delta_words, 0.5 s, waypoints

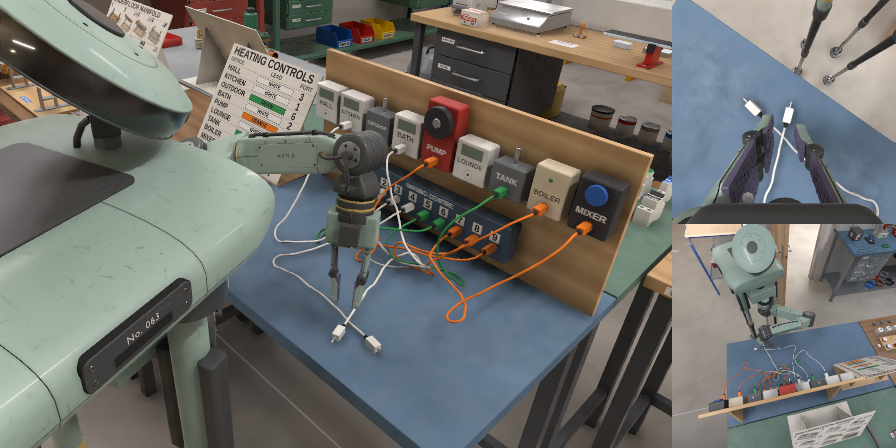R 51 621 785, -3 97 -24, -98 2 20, 26. Base. Camera 1558, 3 52 85, 100 -5 0

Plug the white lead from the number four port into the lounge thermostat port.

R left 5 down 31 near 5 cw 13 tipleft 1 B500501500
